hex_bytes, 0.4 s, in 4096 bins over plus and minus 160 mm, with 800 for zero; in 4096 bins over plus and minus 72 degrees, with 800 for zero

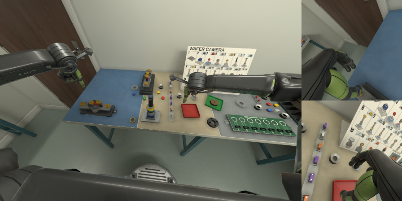R 214 452 402, -1 100 0, 47 1 88, 62, tips 15 9 124, 24 85 125, 6 87 125, -10 40 66, -21 39 59. L -389 370 425, 0 100 0, 81 0 -59, 41, tips 15 -19 124, 24 -74 125, 6 -75 125, -10 -40 66, -22 -39 60. Base. Head 6 50. Camera 545, 0 77 64, 100 0 0

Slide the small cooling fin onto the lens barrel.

659BBB9537E97FCB2D6A18008118008007EF8017FF7EA80280080080080E7FF7FF80080080080080080093E800800800800800800800800800800800800800800800800800800800800
